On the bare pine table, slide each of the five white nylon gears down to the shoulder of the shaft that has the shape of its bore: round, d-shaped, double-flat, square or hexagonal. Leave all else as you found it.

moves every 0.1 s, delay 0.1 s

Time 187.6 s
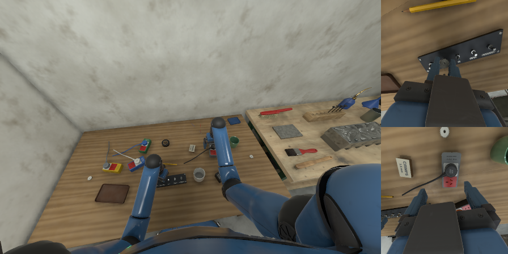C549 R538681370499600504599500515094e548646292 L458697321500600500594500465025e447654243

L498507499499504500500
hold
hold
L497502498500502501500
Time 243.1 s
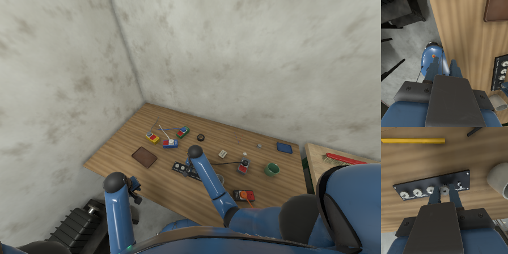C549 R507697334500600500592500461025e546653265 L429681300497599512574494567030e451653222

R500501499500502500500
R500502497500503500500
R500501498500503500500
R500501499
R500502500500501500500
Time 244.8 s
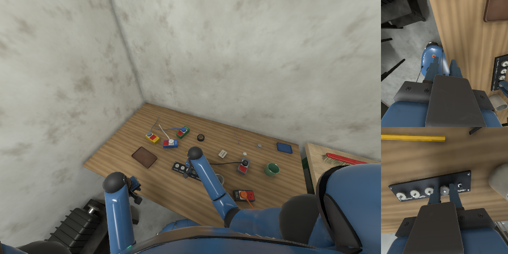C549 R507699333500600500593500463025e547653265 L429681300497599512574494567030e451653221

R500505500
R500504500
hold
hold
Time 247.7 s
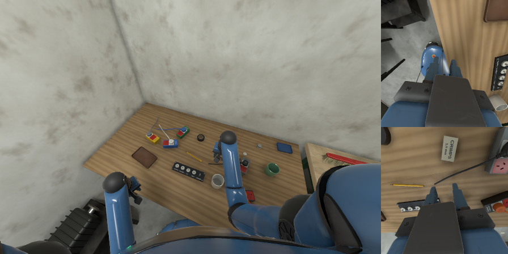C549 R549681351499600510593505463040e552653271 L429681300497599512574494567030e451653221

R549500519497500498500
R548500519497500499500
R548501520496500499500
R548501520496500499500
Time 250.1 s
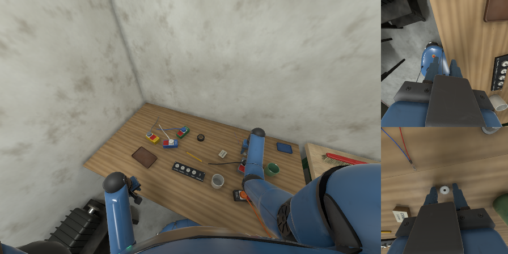C549 R601705369500600500593500463040e570643295 L429681300497599512574494567030e451653222

R500502500
R500501499500500500460
hold
hold
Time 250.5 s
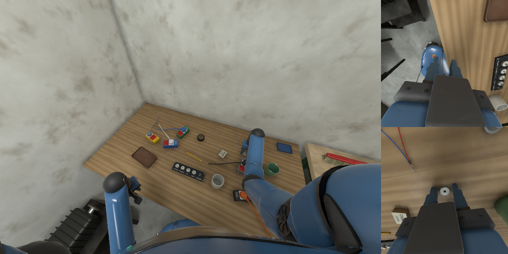C549 R601706369500600500593500463040e570643295 L429681300497599512574494567030e451653222

hold
hold
hold
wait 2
R499486499
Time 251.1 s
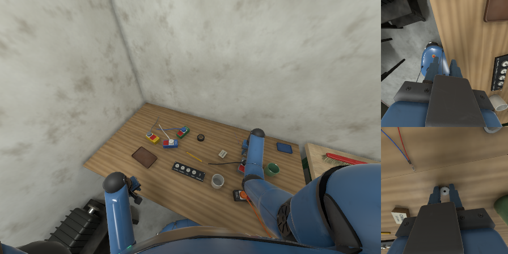C549 R601706369500600500593500463025e570643295 L429681300497599512574494567030e451653222

R497471498
R491461496
R484457493
R474461488
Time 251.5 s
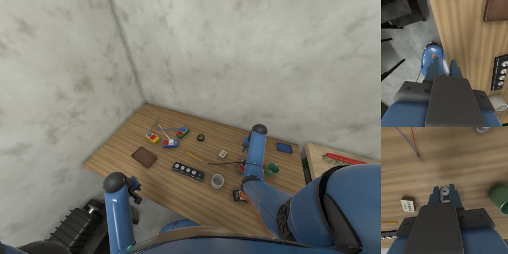C549 R598693367500600501593500463025e569644293 L429681300497599512574494567030e451653221

R465470484
R459482482502500500500
R455491481505500499500
R454497479505500500500
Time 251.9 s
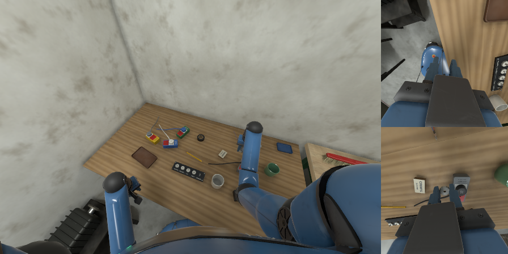C549 R582681360501600503593500462025e562647287 L429681300497599512574494567030e451653221

R454499479504500501500
R454500479503500501500
R453501479502500501500
R453501480501500502500
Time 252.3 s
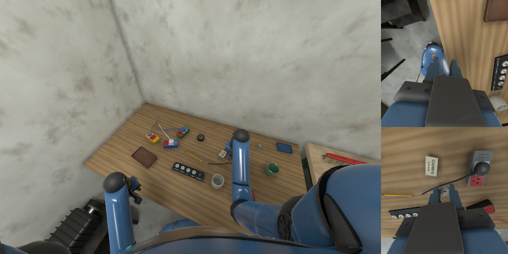C549 R561681351501600510593502462025e555652273 L429681300497599512574494567030e451653222

R453500479501499502500
R454500479501499502500
R454501479500500503500
R454504478498500502500
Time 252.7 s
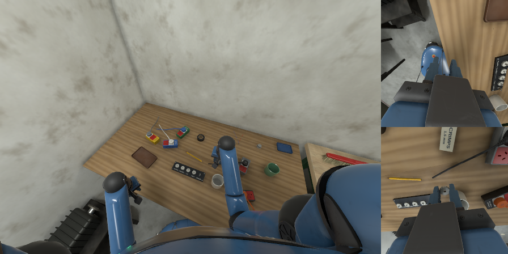C549 R540681342499599512593505463025e552654263 L429681300497599512574494567030e451653222

R455509478496500501500
R459519480493500500500
R465527482491500499500
R476527488494500499500
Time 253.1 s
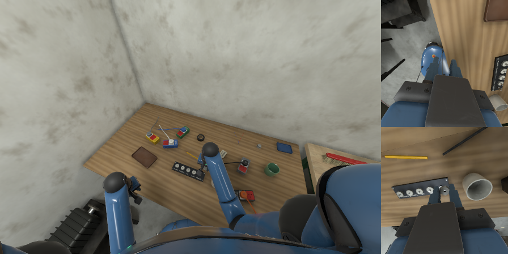C549 R522687332499600504593502463025e551654260 L429681300497599512574494567030e451653222

R488523494
R495516497
R498509499
R499504500
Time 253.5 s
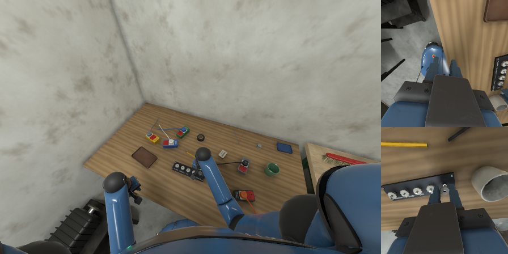C549 R516696330500600500593500463025e550654259 L429681300497599512574494567030e451653221

hold
R500501500
hold
hold
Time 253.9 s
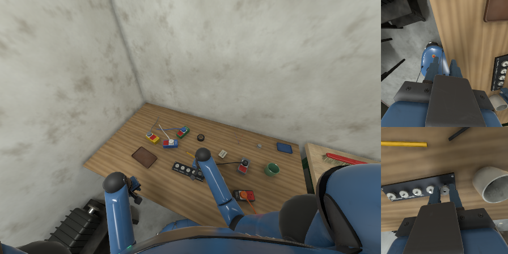C549 R516697330500600500593500463025e551654259 L429681300497599512574494567030e451653221

hold
hold
R500500499
R500501498
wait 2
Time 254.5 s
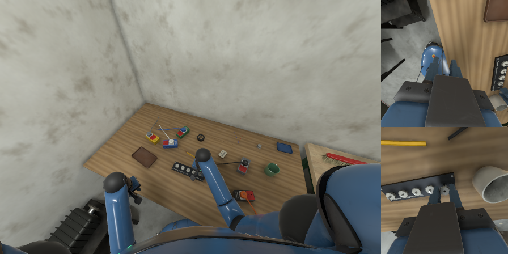C549 R516697329500600500593500463025e551654258 L429681300497599512574494567030e451653221

R500501500
R500503500
R500503500
R500502500
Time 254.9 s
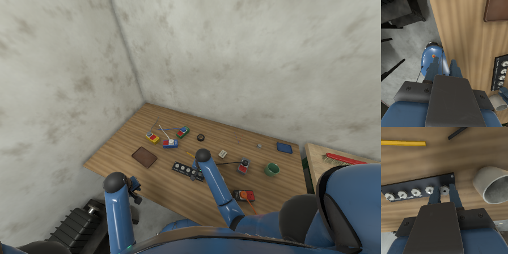C549 R516698329500600500593500463025e551654258 L429681300497599512574494567030e451653222

R500502500
R500502500
hold
R500501500
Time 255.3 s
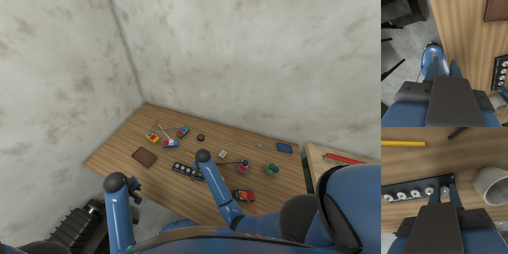C549 R516699329500600500593500463025e551654258 L429681300497599512574494567030e451653222

hold
hold
hold
R500503500
R500505500
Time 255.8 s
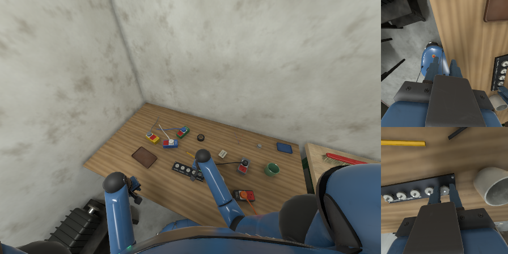C549 R516699329500600500593500463025e551654258 L429681300497599512574494567030e451653222

R500505500
R500504500
R500503500
hold
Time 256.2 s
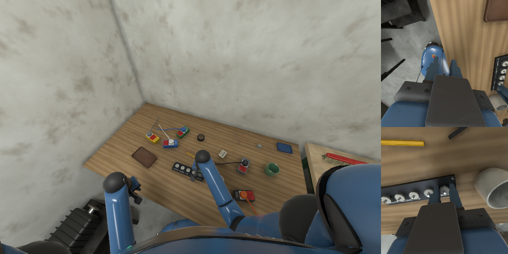C549 R516701329500600500593500463025e551654258 L429681300497599512574494567030e451653222

hold
R500500500500500500510
R500500500500500500505
hold
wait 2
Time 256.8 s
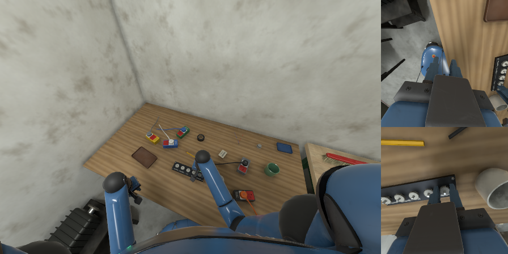C549 R516702329500600500593500463032e551654258 L429681300497599512574494567030e451653221

hold
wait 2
R500490500
R500480500
R500477500502500501500
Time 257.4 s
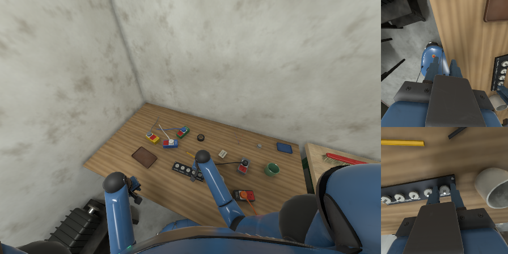C549 R516700329500600500593500463030e551654258 L429681300497599512574494567030e451653221

R499477501504500502500
R499473501506500503500
R499470501506500503500
R499476501505500503500
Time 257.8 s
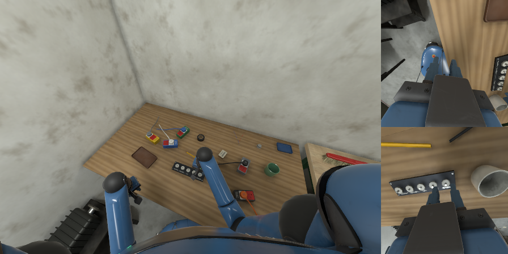C549 R516689330497600506593505463030e551654257 L429681300497599512574494567030e451653221

R500484501504500502500
R500492501
hold
hold
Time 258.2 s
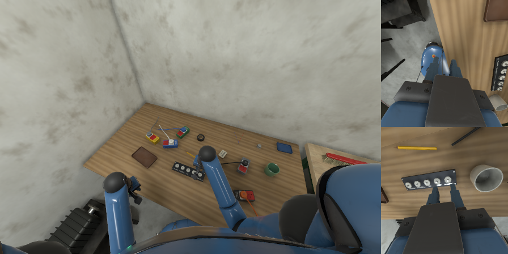C549 R516681330494599512592510463030e552654257 L429681300497599512574494567030e451653222

hold
hold
hold
hold
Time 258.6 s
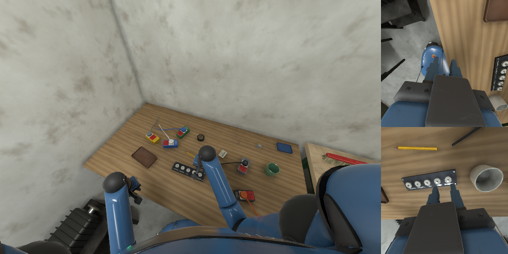C549 R516681330494599512592510463030e551654257 L429681300497599512574494567030e451653221

hold
hold
hold
hold
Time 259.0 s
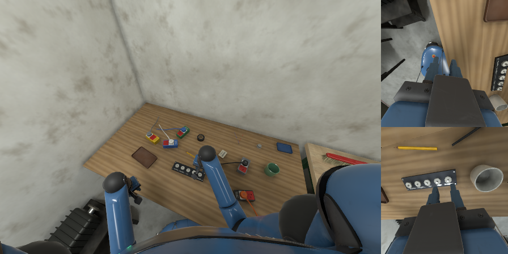C549 R516681330494599512592510463030e551654257 L429681300497599512574494567030e451653222

done
